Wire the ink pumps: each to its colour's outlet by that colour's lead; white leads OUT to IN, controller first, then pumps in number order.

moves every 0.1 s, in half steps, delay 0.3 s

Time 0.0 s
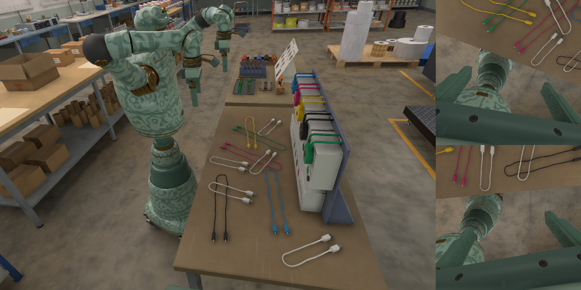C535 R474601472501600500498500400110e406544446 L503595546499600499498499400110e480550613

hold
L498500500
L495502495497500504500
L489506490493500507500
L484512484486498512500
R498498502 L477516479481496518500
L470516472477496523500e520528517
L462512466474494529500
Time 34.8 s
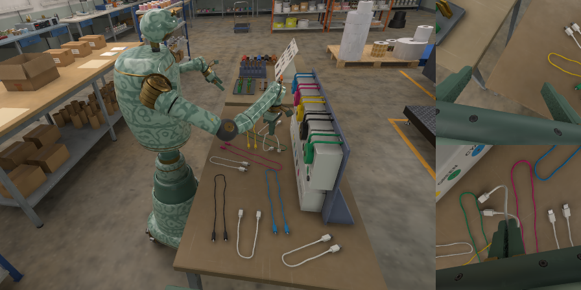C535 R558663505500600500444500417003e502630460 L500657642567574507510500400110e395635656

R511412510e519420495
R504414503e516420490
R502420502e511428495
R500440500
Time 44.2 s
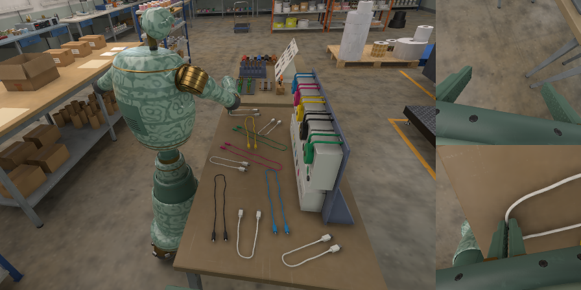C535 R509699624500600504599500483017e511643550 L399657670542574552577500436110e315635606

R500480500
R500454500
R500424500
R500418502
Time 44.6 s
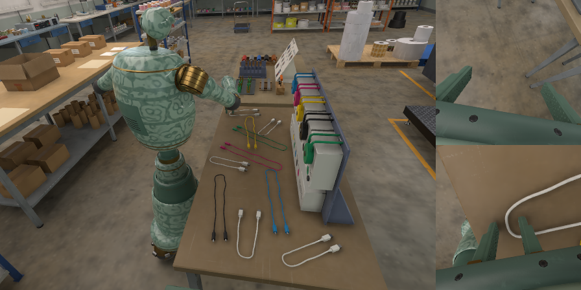C535 R509699624500600504599500483032e511643549 L399657670542574552577500436110e315635606

R500440502
R500466500
hold
hold
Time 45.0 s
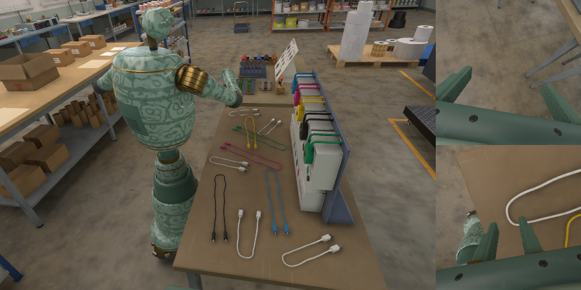C535 R509686624501600505599500483032e515639550 L399657670542574552577500436110e315635606

hold
R501500496500504498500
R501502490504512499500
R506508475510528497500
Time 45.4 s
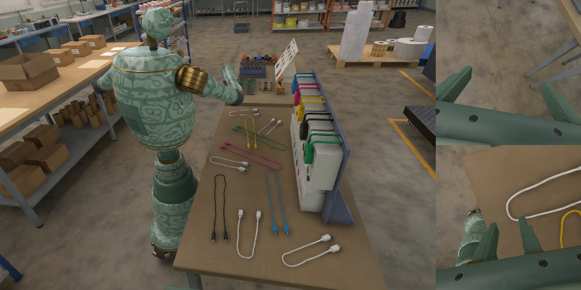C535 R509682624500600504599500483032e516638551 L399657670542574552577500436110e315635606

R512514459517542494500
R515518450521554491500
R516518444522558489500e509542422
R519518440520562485500
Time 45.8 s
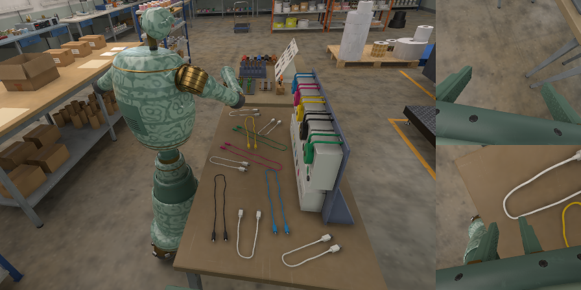C535 R510683621503600509595500470032e517640547 L399658670542574552577500436110e315635606

R521516434519562482500
R526516427517562482500
R530514419515562482500
R534514414511562479500
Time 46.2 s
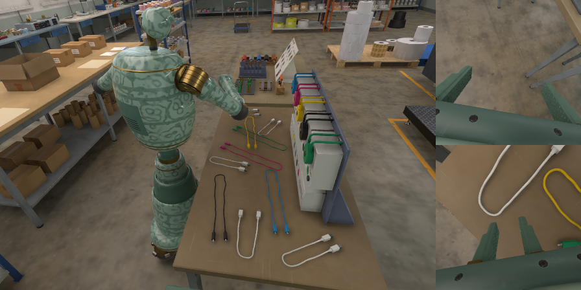C535 R514686609519596520574500432032e520648531 L399657670542574552577500436110e315635606

R535512410507562479500
R536508402505556478500
R539504392503550480500
R543502383500546484500
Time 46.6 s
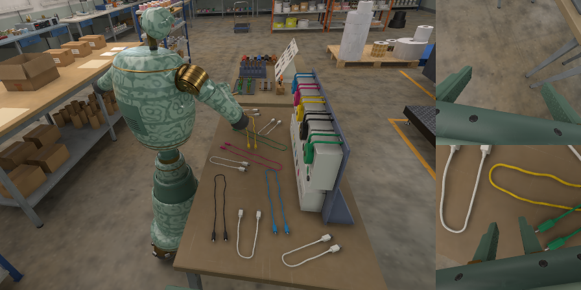C535 R520689592540591516537500407032e519654517 L399657670542574552577500436110e315635606

R543500381500542486500e470516413
R539496378498536486500e446524410
R538496376496532485500e428524409
R534496373496530485500e426516411
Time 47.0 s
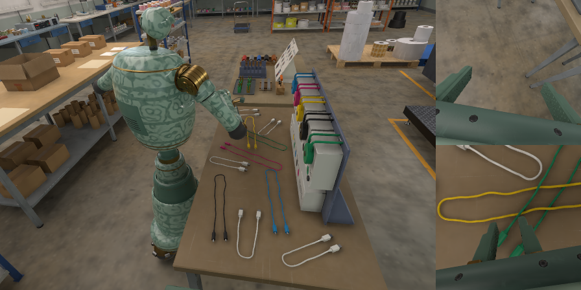C535 R529690569553585501502500400032e515658501 L399657670542574552577500436110e315635606

R532494373496528485500e428504411
R530494371494526485500e436492412
R528494371492524485500
R524494370492524487500e466462412
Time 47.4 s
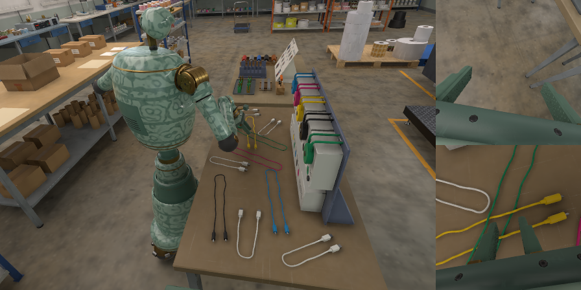C535 R537689544560579488479501402032e504661482 L398658670543574552577500436110e315635606

R522492370494524487500e466454414
R518492369492524487500e471446417
R516492369491526489500e479436420
R514494369491526489500e463444434
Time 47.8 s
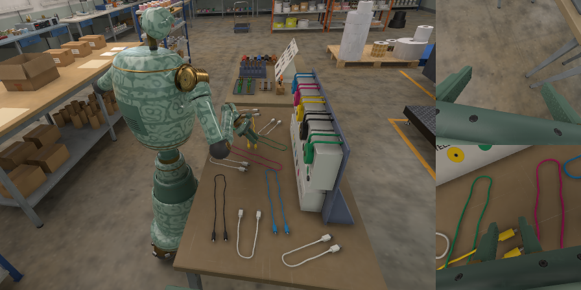C535 R542688517564572474462501408032e494656463 L399657670542574552577500436110e315635606

R511494366491528489500e449450444
R505496367491530491500e435466459
R503494365491534493500e423480473
R501496365491534493500e417496488
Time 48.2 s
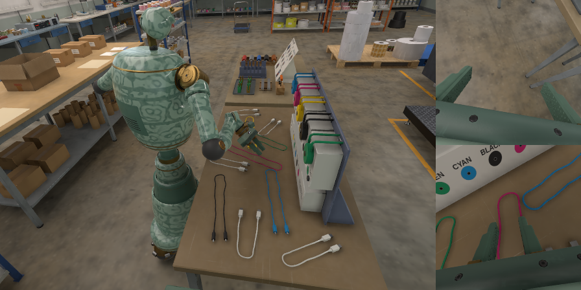C535 R546686490565564459446501416032e488643446 L399657670542574552577500436110e315635606

R499496365493536495500e424500495
R497498364496538497500e439500500
R497498366500540502500e453506505
R496498368503540505500e471504506
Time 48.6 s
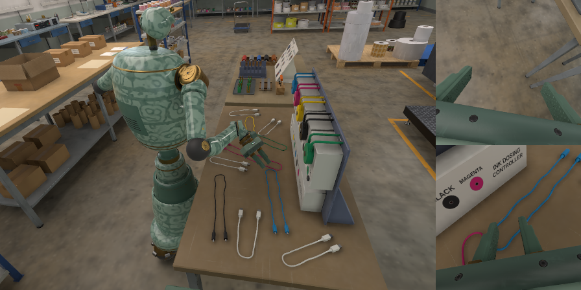C535 R547684463557558442428500430032e474638439 L399658670542574552577500436110e315635606

R494498368507542505500
R492496370509544505500e494516511
R492496372513544506500
R490496373517546506500
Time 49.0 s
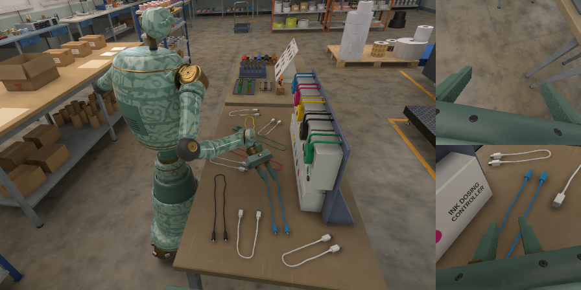C535 R547683436539559429412500452032e464638440 L399657670542574552577500436110e315635606

R487498379520544505500
R487508391520540503500e539492493
R488522411516534502500e539490493
R492540442510522501500e533498499
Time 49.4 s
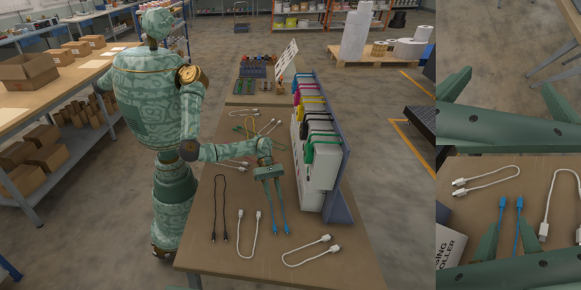C535 R546682409514567427402501482032e466640441 L399657670542574552577500436110e315635606

R496554473506510501500e520506505
R495546491
R496528499
hold
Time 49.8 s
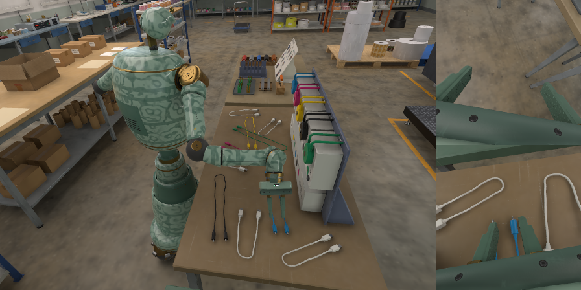C535 R545687393499573432400500502032e474638440 L399657670542574552577500436110e315635606

hold
hold
hold
hold
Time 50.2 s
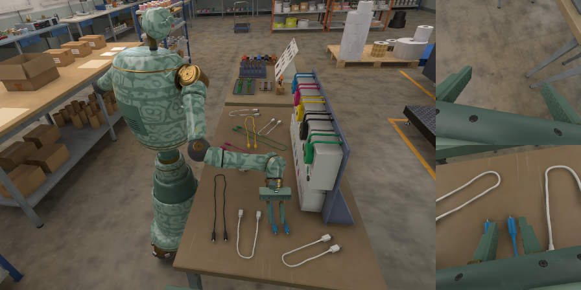C535 R544692393498574433400500503032e475639441 L399657670542574552577500436110e315635606

R500502500
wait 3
R500502498500502500500
R500506498
R498514498502504500500
R494520497502506500500
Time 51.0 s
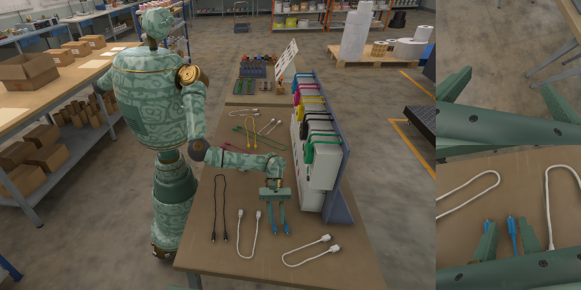C535 R544693393498574433400500503032e475639441 L399657670542574552577500436110e315635606

R494522497
R496522497500502500500
R498516498500502500500
R500508500
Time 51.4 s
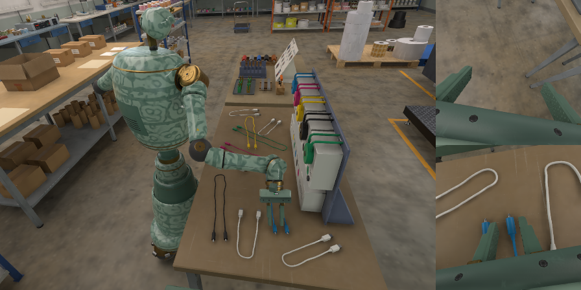C535 R544695393496575434400500506032e476640441 L399657670542574552577500436110e315635606

hold
hold
R500500500500500500468
hold
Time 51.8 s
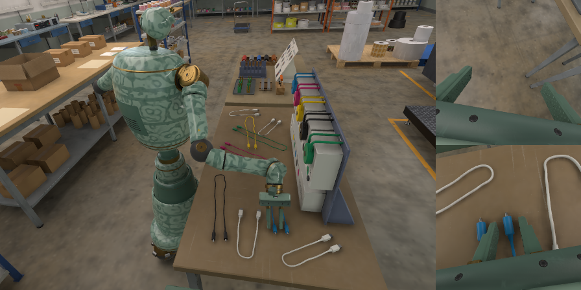C535 R543699392495575434400500507032e477641442 L399657670542574552577500436110e315635606

hold
hold
hold
hold
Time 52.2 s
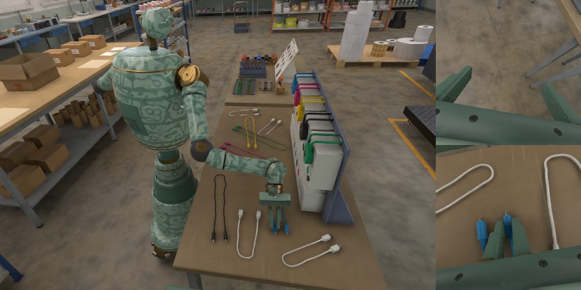C535 R543699392495575434400500507013e477641442 L399657670542574552577500436110e315635606

R500494500
R500486500
R500466500
R501448506500496500500e488486488
R509444525500486500500e479486489
R517452551500476500500e475490492
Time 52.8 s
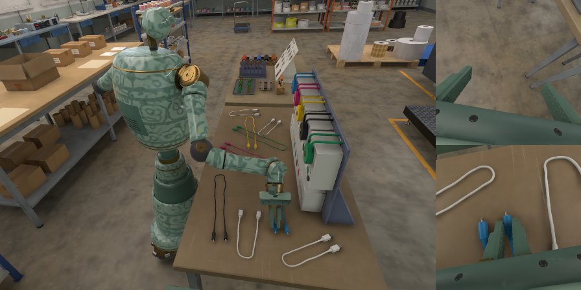C535 R544697392495575434400500507013e477641442 L399657670542574552577500436110e315635606

R527470583500462500500e470496496
R534486606500450500500e470496496
R538494618500444500500e476496497
R537496622500444500500e486494496
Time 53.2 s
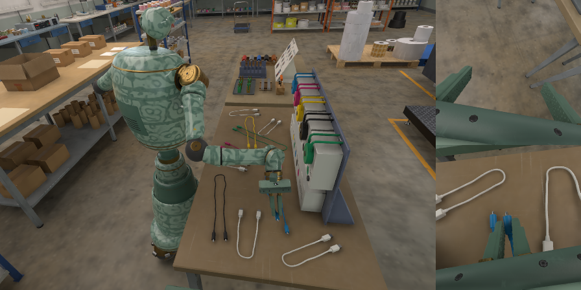C535 R546686400504575433400500494013e473639440 L398657670542574552577500436110e315635606

R535496626500444500500e495492495
R533496626500446500500e505490495
R531496627502448500500e505512509
R528496629502448500500e508522515
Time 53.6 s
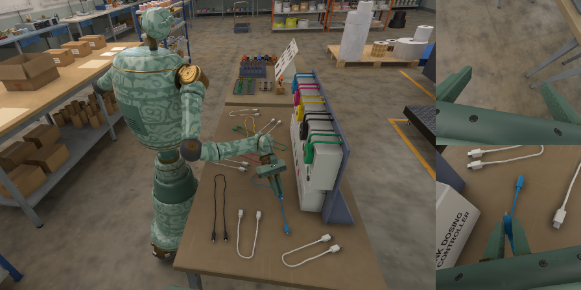C535 R553684424530574439410500456013e468638439 L399657670542574552577500436110e315635606

R526496629500448500500e515512508
R524494629500448500500e528500500
R520494630502448500500e537496497
R518496630502450500500e544496500
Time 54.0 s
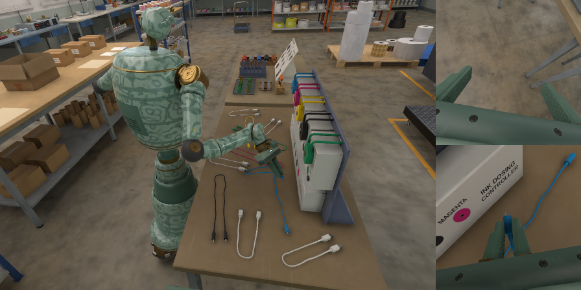C535 R559683451550574454432500427013e469640441 L399657670542574552577500436110e315635606

R517496624500452500500e552496503
R520498614500456500500e558496506
R533506581502468500500e557496508
R548514545502480500500e553494508
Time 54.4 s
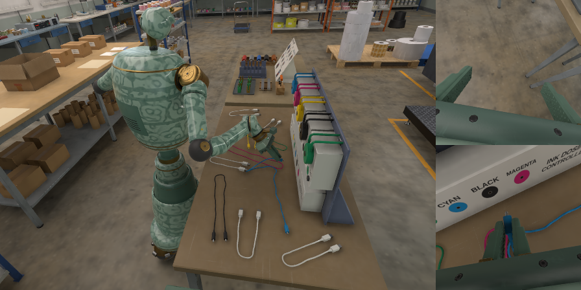C535 R563682478563574475463500407013e476640441 L399657670542574552577500436110e315635606

R557518512e547494509
R557518496e541494508
R541514494
R523508495
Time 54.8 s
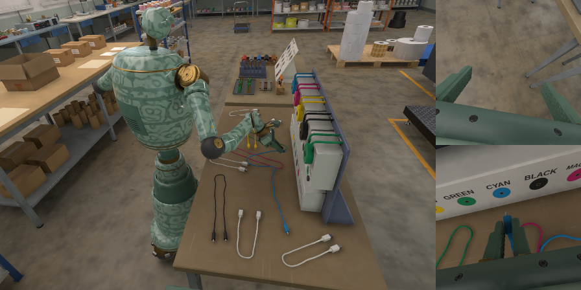C535 R571684493567574488483500402013e488639443 L399657670542574552577500436110e315635606

hold
R502498498
hold
hold
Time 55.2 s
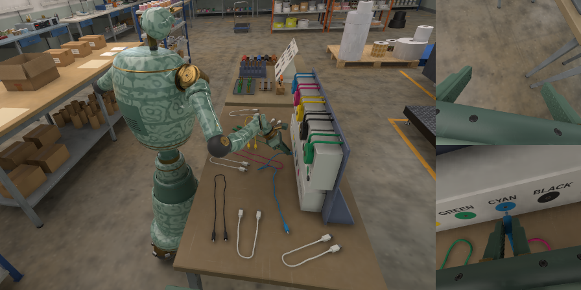C535 R578687492566574489483500401013e494638444 L399657670542574552577500436110e315635606

hold
hold
hold
hold
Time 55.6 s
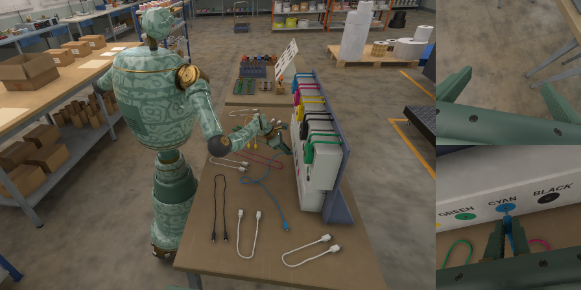C535 R579687492567574489483500401013e494638444 L399657670542574552577500436110e315635606

hold
R504500499
R508498499
R510498499
R510498497
R508500497
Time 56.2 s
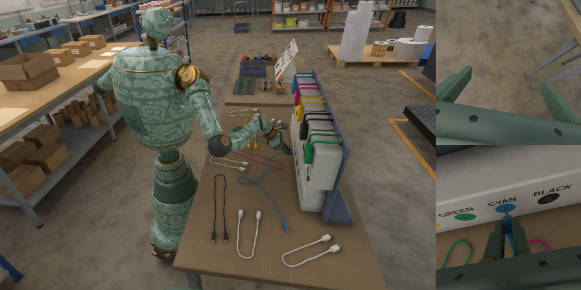C535 R579687492567574489483500401013e494638444 L399657670542574552577500436110e315635606

R510498497
R512500498498500498500
R515500496
R517500496
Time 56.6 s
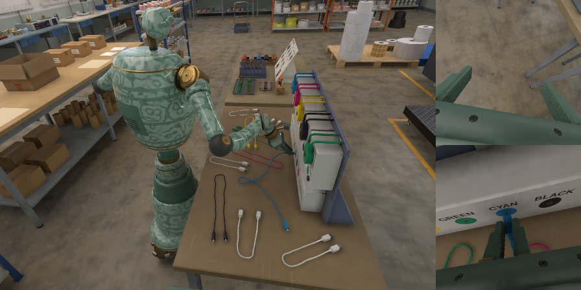C535 R581686491566574489483500401013e496638445 L398657670542574552577500436110e315635606

R521500495
R523500495
R527500496
R527500496
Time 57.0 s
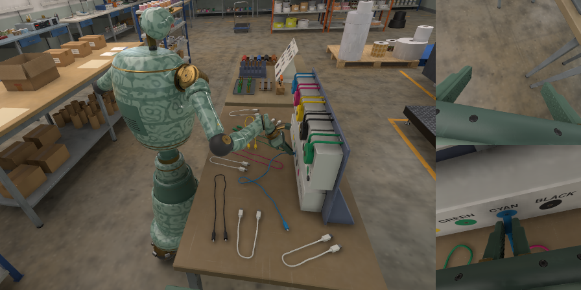C535 R581686491566574489483500401013e496638445 L398658670543574552577500436110e315635606

R502502498500500500500
R504500499500500498500
hold
hold
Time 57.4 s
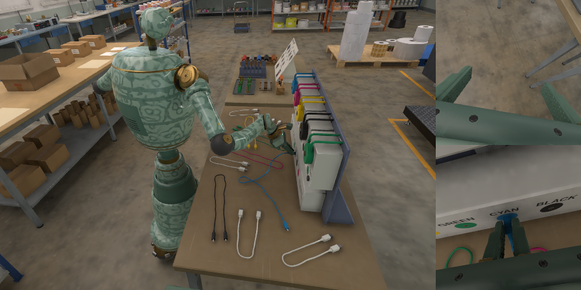C535 R582687491565575489483500401013e498637445 L398658670543574552577500436110e315635606

hold
R504500501
R502500500500500500500
hold
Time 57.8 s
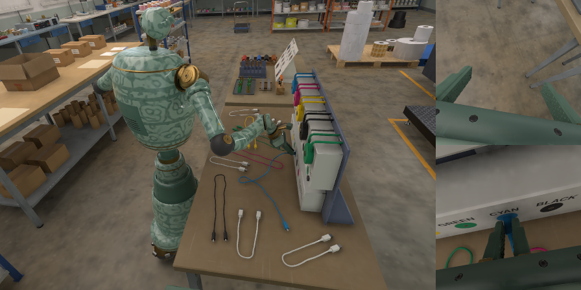C535 R582687491565575489483500401013e497638445 L398657670542574552577500436110e315635606

hold
hold
hold
R500500500
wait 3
R502500500500500500519
R502498500
R500496500
R492490501
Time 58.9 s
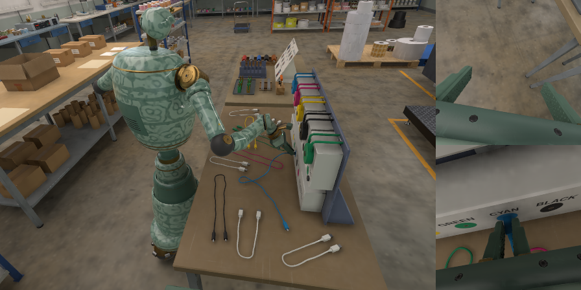C535 R582687491565575489483500401013e497638445 L399657670542574552577500436110e315635606

R477478503
R463466507
R444460510
R427464516500498500500e460502486
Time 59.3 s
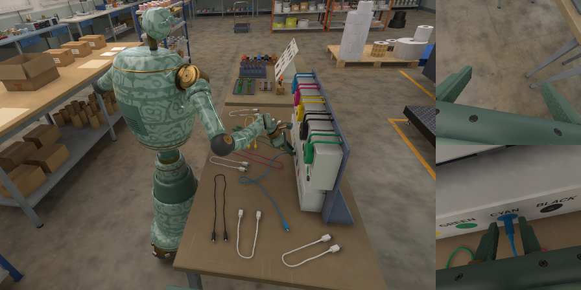C535 R582686491565575489483500401032e497638445 L399657670542574552577500436110e315635606

R425470532500492500500e465498487
R436478550500482500500
R465490578500464500500
R494502602500448500500
